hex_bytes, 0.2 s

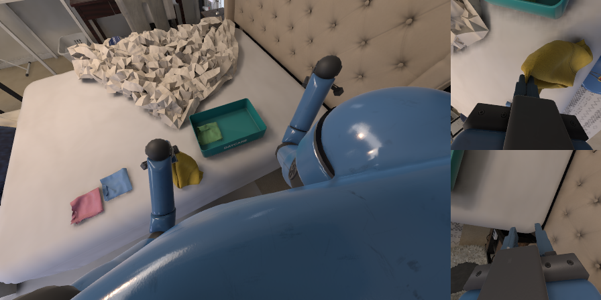R 396 503 581, 24 86 45, 40 -52 75, 38. L -254 639 318, -16 92 37, 42 40 -82, 6. Base. Camera 809, 0 88 47, 100 0 0

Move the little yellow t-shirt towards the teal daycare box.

8008008008008008009818017778C77887EB7F9F4E800800800
